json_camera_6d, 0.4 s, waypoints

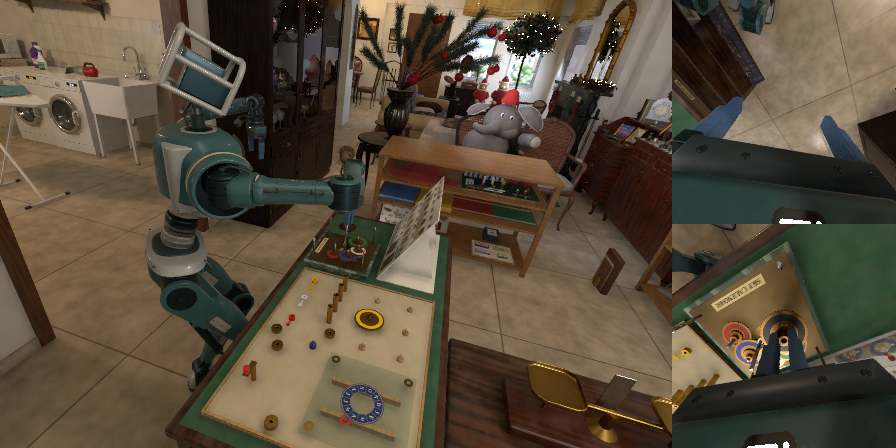R 45 -8 1288, -8 87 48, 53 -37 77, 13. L -347 -313 1515, -9 88 47, -53 -44 72, 110. Base. Camera 714, 9 -88 -47
{"right": {"position": [0.045, -0.008, 1.288], "rotation": [-0.846, -0.316, 0.430, 0.527, -0.369, 0.766], "gripper": 0.013}, "left": {"position": [-0.347, -0.313, 1.515], "rotation": [-0.841, 0.183, -0.509, -0.533, -0.440, 0.723], "gripper": 0.110}, "base": [0.000, 0.000, 0.000]}

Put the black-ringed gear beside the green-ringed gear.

{"right": {"position": [0.045, -0.005, 1.289], "rotation": [-0.845, -0.317, 0.431, 0.528, -0.368, 0.765], "gripper": 0.000}, "left": {"position": [-0.348, -0.313, 1.515], "rotation": [-0.841, 0.183, -0.509, -0.533, -0.440, 0.723], "gripper": 0.110}, "base": [0.000, 0.000, 0.000]}
